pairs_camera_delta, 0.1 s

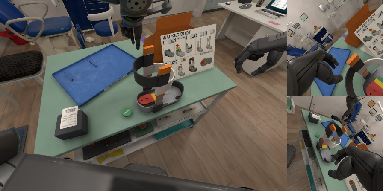R 314 -75 346, 9 62 78, -80 -42 43, 23, tips 12 21 104, 20 57 105, 5 57 105, -8 34 56, -18 32 50. L -27 -194 426, 3 58 81, 29 77 -56, 27, tips 13 -19 105, 20 -59 105, 5 -59 105, -8 -34 55, -18 -34 49. Base. Head 8 54. Camera 605, 0 -59 -81

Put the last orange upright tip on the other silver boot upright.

R: position x=-1 y=+0 z=+0 rotation rx=+0.0 ry=+0.1 rz=+0.0 thumb thumb_x=+0 thumb_y=+0 thumb_z=+0 index index_x=+0 index_y=+0 index_z=-1 ring ring_x=+0 ring_y=+0 ring_z=+0 little little_x=+0 little_y=+0 little_z=+0 | L: position x=-60 y=+33 z=-37 rotation rx=-0.4 ry=-0.2 rz=+0.1 grip=+1 thumb thumb_x=+0 thumb_y=+0 thumb_z=+0 index index_x=+0 index_y=+0 index_z=+0 middle middle_x=+0 middle_y=+0 middle_z=+1 ring ring_x=+0 ring_y=+0 ring_z=+1 little little_x=+1 little_y=+1 little_z=+2 | base forward=+0 left=+0 turn_left=+0.0
